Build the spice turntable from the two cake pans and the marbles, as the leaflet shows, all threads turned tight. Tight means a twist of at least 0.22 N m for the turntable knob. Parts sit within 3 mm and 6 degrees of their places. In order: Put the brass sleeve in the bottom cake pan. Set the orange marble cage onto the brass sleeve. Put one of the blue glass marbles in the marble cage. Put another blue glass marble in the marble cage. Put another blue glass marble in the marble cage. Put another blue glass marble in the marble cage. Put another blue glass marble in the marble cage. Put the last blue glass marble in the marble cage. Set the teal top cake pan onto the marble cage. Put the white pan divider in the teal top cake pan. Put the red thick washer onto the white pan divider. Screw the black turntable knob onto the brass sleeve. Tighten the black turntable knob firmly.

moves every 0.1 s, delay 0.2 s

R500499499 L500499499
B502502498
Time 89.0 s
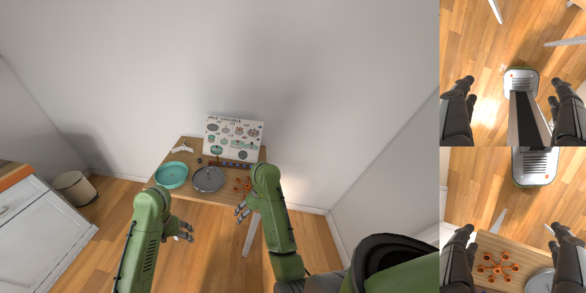C538 R537654330500600500402500481126t518426647i518574647m482574647r482426647e545619259 L455654307500600500598500520126t518574647i518426647m482426647r482574647e449619235

L500500499 B507506494
B514512488
B521518482
B528524476
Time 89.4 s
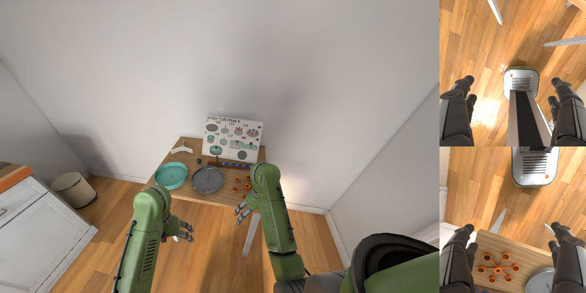C538 R537654331499600500402499481126t518426647i518574647m482574647r482426647e543619260 L454653307500600500598500520126t518574647i518426647m482426647r482574647e448619236

B534529470
B539533465
B544536461
B549539458
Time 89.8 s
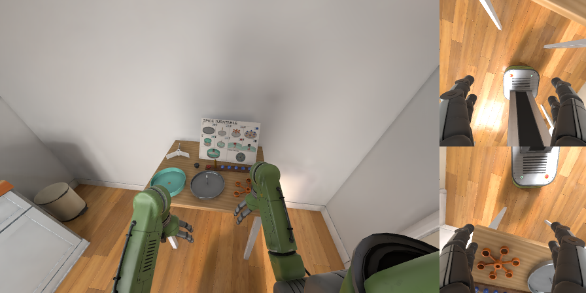C538 R537654330500600500402500481126t518426647i518574647m482574647r482426647e546619258 L455654307500600500598500520126t518574647i518426647m482426647r482574647e451619233

B552542456
B554544454
B555545452
B556546451
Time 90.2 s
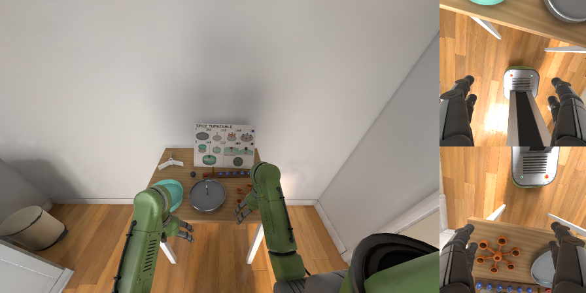C538 R537654330500600500402500481126t518426647i518574647m482574647r482426647e545619259 L455654307500600500598500520126t518574647i518426647m482426647r482574647e449619236

B555545452
B554544454
B551541456
B547539459
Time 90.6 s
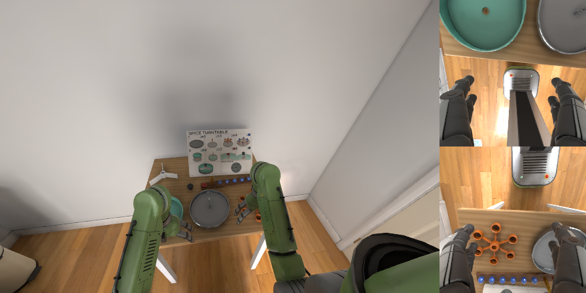C538 R537654330500600500402500481126t518426647i518574647m482574647r482426647e548619258 L455654307500600500598500519126t518574647i518426647m482426647r482574647e452619232

B543535462
B538532467
B533527472
B526522477
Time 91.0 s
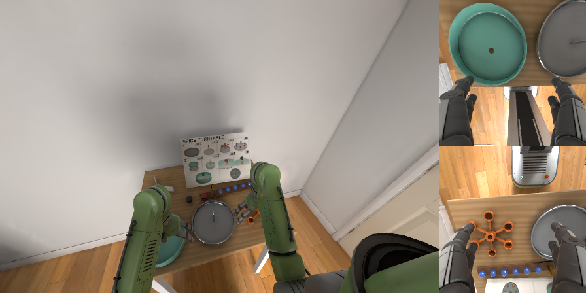C538 R538654330500600500402500481126t518426647i518574647m482574647r482426647e546619258 L455654307500600500598500519126t518574647i518426647m482426647r482574647e450619234

B519516483
B512511489
hold
hold
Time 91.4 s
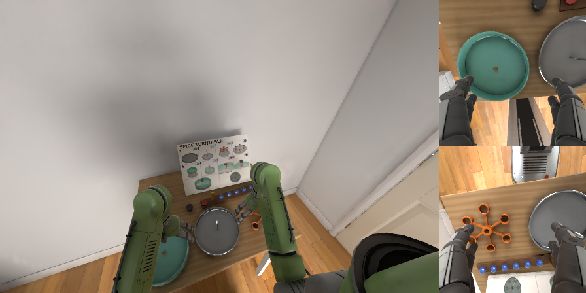C538 R538654329500600500402500481126t518426647i518574647m482574647r482426647e546619257 L455654306500600500598500519126t518574647i518426647m482426647r482574647e450618234

hold
hold
hold
hold
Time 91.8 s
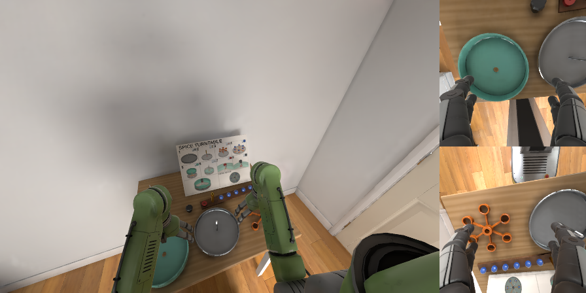C538 R537654330500600500402500481126t518426647i518574647m482574647r482426647e544619259 L455654307500600500598500520126t518574647i518426647m482426647r482574647e449619235

hold
hold
hold
hold
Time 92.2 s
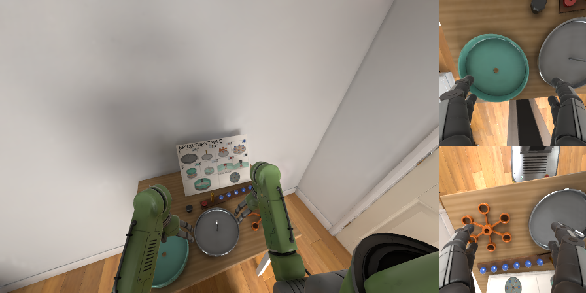C538 R537654330500600500402500481126t518426647i518574647m482574647r482426647e545619258 L455654307500600500598500520126t518574647i518426647m482426647r482574647e449619235

hold
hold
hold
hold
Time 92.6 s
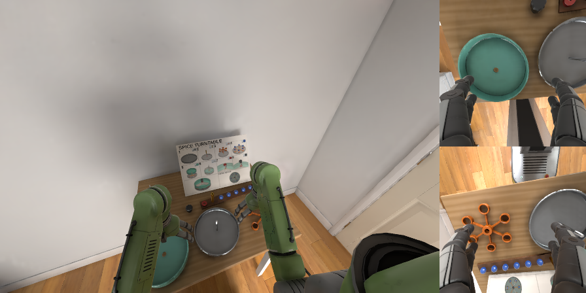C538 R537654330500600500402500481126t518426647i518574647m482574647r482426647e545619259 L455654307500600500598500520126t518574647i518426647m482426647r482574647e449619235

hold
hold
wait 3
R502501504500495500500t500505500i500495500m500495500r500505500 L507499506t500495500i500505500m500505500r500495500
R505502510500489500500t500510500i500490500m500490500r500510500 L515498514t500489500i500511500m500511500r500489500
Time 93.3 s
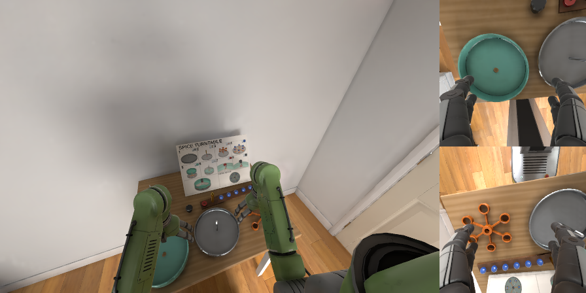C538 R537654330500600500402500481126t518426647i518574647m482574647r482426647e545619259 L455654307500600500598500520126t518574647i518426647m482426647r482574647e449619235

R508502514500484500500t500511500i500489500m500489500r500511500 L525497524t500488500i500512500m500512500r500488500
R510503516501482500500t500510500i500489500m500489500r500511500 L533497532t500491500i500511500m500511500r500489500
R511503517501481500500t500507500i500489500m500489500r500511500 L536496538t500494500i500511500m500511500r500489500
R512503517500480500500t500505500i500489500m500489500r500511500e501502516 L536495542t500495500i500511500m500511500r500489500e508498525
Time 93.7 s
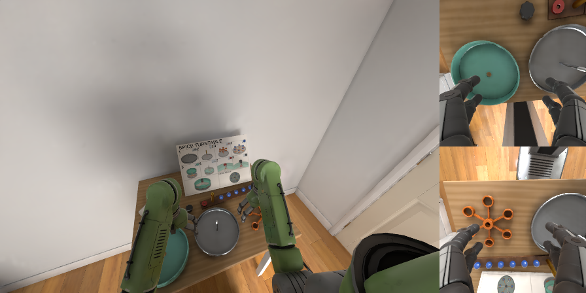C538 R540655335500600500407500464110t518437647i518563647m482563647r482437647e545618262 L463653314500600500598500519109t518562647i518438647m482438647r482562647e450618242

R512503516500480500500t500505500i500489500m500489500r500511500 L534494544t500495500i500511500m500511500r500489500e517489545
R512503515501480500500t500506500i500491500m500491500r500509500 L532494546t500493500i500511498m500511498r500489498e518486547
R513502514501481500500t500507500i500496500m500496500r500504500 L529495548t500492500i500511494m500511494r500489494e518484547
R513502514500481500500t500508500i500497500m500497500r500503500 L528498548t500492499i500512488m500512488r500488488e518485545
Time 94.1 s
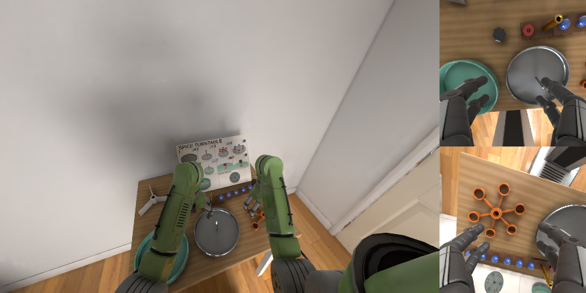C538 R544656342499600499421499439089t518445647i518550647m482550647r482451647e545618268 L477651332499600499598501519088t518555647i518451647m482451647r482549647e457614259

R514502513500481499500t500501500i500494500m500494500r500506500 L527502545t500492498i500513486m500513486r500487486
R514502513501480499500t500510499i500478497m500478497r500522497 L525504541t500491494i500511490m500511490r500489490
R514501513501480500500t500502500i500500499m500500499r500500499 L520504531t500491491i500510495m500510495r500490495
R514500513501481500500t500502500i500506500m500506500r500494500 L514504520t500490488i500502499m500502499r500498499
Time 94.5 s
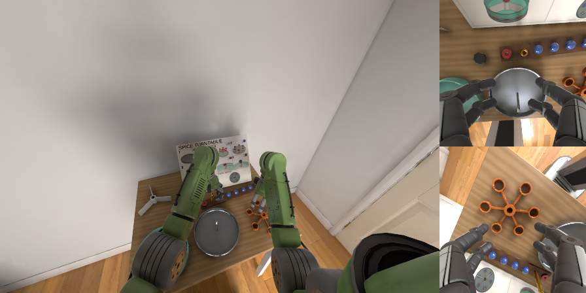C538 R550658348500600499441500419076t518451647i518543647m482543647r482457647e546617274 L489652351499600498598501519061t518544645i518468634m482468634r482532634e465608279

R511499510501484500500 L506502509t500489489i500504499m500504499r500496499
R508499507500488500500 Lt500491494
R504499503500493499500 Lt500492498
Lt500502502i500504499m500504499r500496499
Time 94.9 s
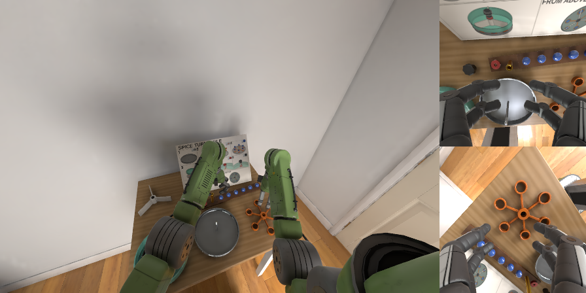C538 R556658353499600500464500407073t518455647i518544647m482544647r482456647e548615278 L494653359500600499598501519041t518530632i518474631m482474631r482526631e469606287

Lt500495496i500513495m500513495r500487495
Lt500499499i500502500m500502500r500498500
R500499499 Lt500492497i500506498m500506498r500494498
Lt500499501i500493503m500493503r500507503
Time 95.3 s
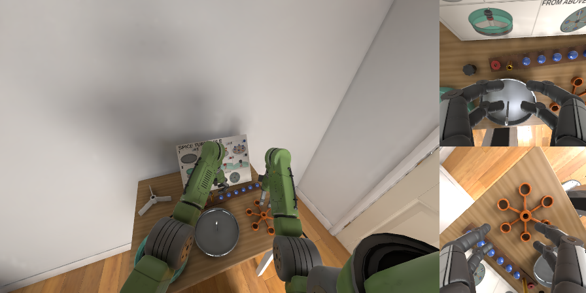C538 R557658354500600500468500405074t518455647i518545647m482545647r482455647e549615280 L494653359500600500598500519028t518526630i518482628m482482628r482518628e469606287

hold
Li500494502m500494502r500506502
hold
hold
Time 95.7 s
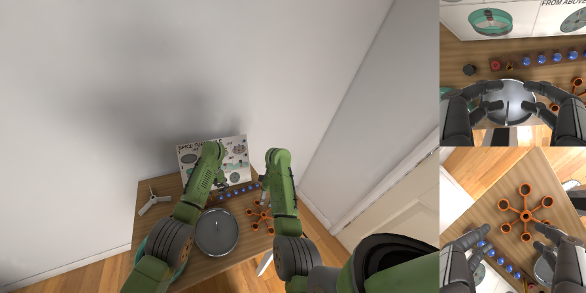C538 R557658354500600500468500405074t518455647i518545647m482545647r482455647e549615280 L494653359500600500598500519031t518523630i518477631m482477631r482523631e469606287

R499498498
R498498498 L499499498
hold
hold
hold
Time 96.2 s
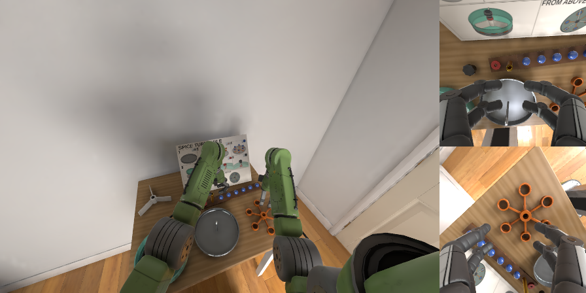C538 R557658354500600500468500405074t518455647i518545647m482545647r482455647e549615279 L494653359500600500598500519032t518524630i518476631m482476631r482524631e469606287

Rt500505500i500494500m500494500r500506500 L496505500
Rt500511500i500489500m500489500r500511500 L494512502
Rt500512500i500488500m500488500r500512500 L493521503
Rt500503500i500495500m500495500r500505500 L494526503
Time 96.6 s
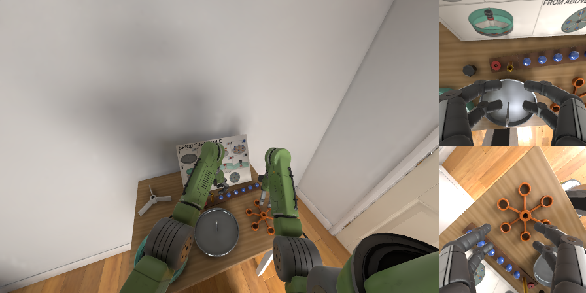C538 R557658354500600500468500405064t518460647i518540647m482540647r482460647e548615280 L493656359500600500598500520032t518524630i518476631m482476631r482524631e468607288

Rt500513497i500481496m500481496r500519496 L496529501
Rt500503500i500497500m500497500r500503500 L497528500
Rt500512498i500486497m500486497r500514497 L498525499
Rt500497501i500506502m500506502r500494502 L499520498t500496500i500503500m500503500r500497500
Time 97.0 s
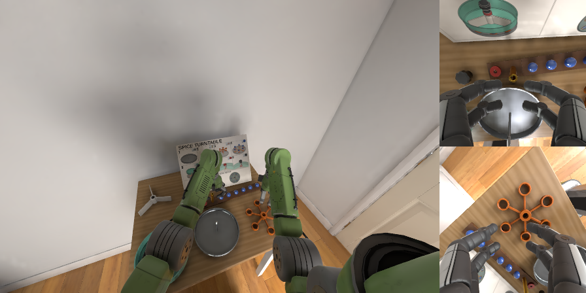C538 R557658354500600500468500405040t518471646i518527645m482527645r482473645e549615279 L492666361500600500598500519032t518524630i518476631m482476631r482524631e468611288

Ri500505501m500505501r500495501 L499515498t500490500i500508500m500508500r500492500
L499510499i500509500m500509500r500491500
L499504499t500497498i500506497m500506497r500494497
Lt500493495i500514492m500514492r500486492
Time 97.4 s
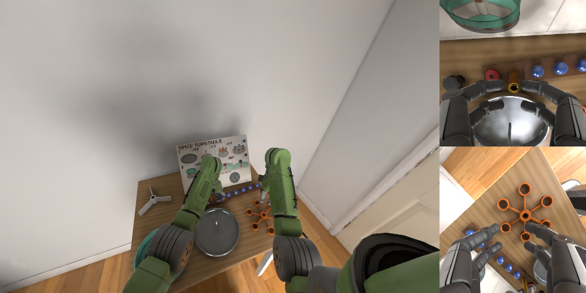C538 R557658354500600500468500405043t518470646i518529646m482529646r482471646e549615280 L491675361500600500598500520021t518517631i518480631m482480631r482520631e467616287

Lt500487491i500521486m500521486r500479486
Lt500486492i500520488m500519488r500481488
Lt500484492i500521488m500514493r500486493
L499499499t500484491
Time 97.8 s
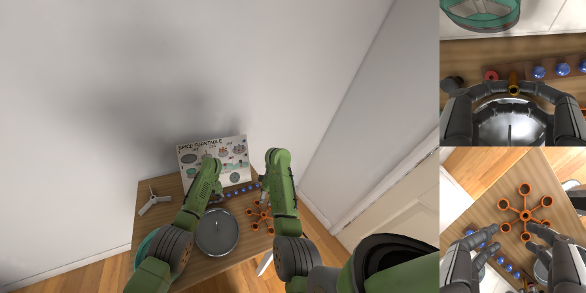C538 R557658354500600500468500405045t518469647i518530646m482530646r482470646e548615279 L491675361500600500598500519010t518513629i518487628m482493624r482507624e467616287

Lt500485491m500513493r500487493
Lt500488492i500518489m500510494r500489494
L499496499t500490494i500515492m500507496r500493496
L499490499t500493496i500511495m500504499r500496499
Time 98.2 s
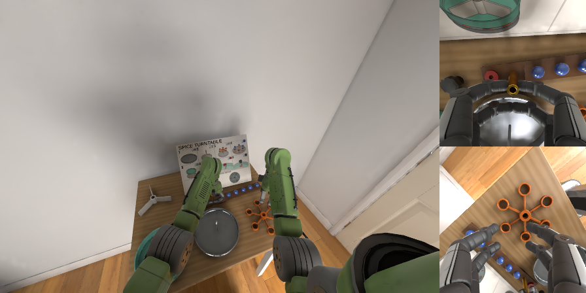C538 R557658354500600500468500405045t518469647i518530646m482531646r482470646e548615280 L491675361500600500598500519010t518512630i518487629m482494626r482506626e467616287

L500483497500499500500t500494497i500509496m500502500r500498500
L500479494t500495498i500507497m500500501r500500501
L503477485500498500500t500497498i500506498m500498501r500502501
L505478471500496500500t500497498i500504498m500497501r500503501
